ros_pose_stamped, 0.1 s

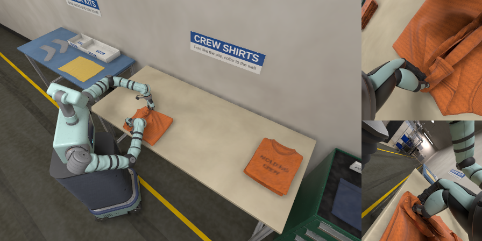R 301 207 47, -21 30 -93, -54 76 37, 2, tips 14 22 104, 18 37 104, 3 37 105. L 487 337 45, -24 29 -93, -60 71 38, 0, tips 12 -32 105, 18 -44 106, 5 -44 106. Base. Camera 496 -885 1317, 13 62 -77, 97 -24 -3
right_pose: {position: {x: 0.3009, y: 0.2075, z: 0.0475}, orientation: {x: 0.299, y: -0.936, z: -0.180, w: 0.055}}
right_gripper: {position: 0.0023}
right_thumb: {thumb_x: 0.0136, thumb_y: 0.0223, thumb_z: 0.1040}
right_index: {index_x: 0.0179, index_y: 0.0374, index_z: 0.1038}
right_middle: {middle_x: 0.0032, middle_y: 0.0371, middle_z: 0.1052}
left_pose: {position: {x: 0.4869, y: 0.3372, z: 0.0452}, orientation: {x: 0.337, y: -0.922, z: -0.180, w: 0.066}}
left_gripper: {position: 0.0000}
left_thumb: {thumb_x: 0.0125, thumb_y: -0.0317, thumb_z: 0.1049}
left_index: {index_x: 0.0182, index_y: -0.0441, index_z: 0.1060}
left_middle: {middle_x: 0.0055, middle_y: -0.0443, middle_z: 0.1058}
base: {forward: 0.0000, left: 0.0000, turn_left: 0.000}

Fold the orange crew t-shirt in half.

right_pose: {position: {x: 0.3028, y: 0.2064, z: 0.0479}, orientation: {x: 0.298, y: -0.936, z: -0.180, w: 0.055}}
right_gripper: {position: 0.0000}
right_thumb: {thumb_x: 0.0156, thumb_y: 0.0523, thumb_z: 0.0930}
right_index: {index_x: 0.0149, index_y: 0.0188, index_z: 0.0927}
right_middle: {middle_x: 0.0049, middle_y: 0.0280, middle_z: 0.0994}
left_pose: {position: {x: 0.4867, y: 0.3363, z: 0.0454}, orientation: {x: 0.337, y: -0.922, z: -0.180, w: 0.066}}
left_thumb: {thumb_x: 0.0164, thumb_y: -0.0634, thumb_z: 0.0880}
left_index: {index_x: 0.0152, index_y: -0.0231, index_z: 0.0950}
left_middle: {middle_x: 0.0041, middle_y: -0.0324, middle_z: 0.0992}
base: {forward: -0.0001, left: 0.0001, turn_left: 0.000}
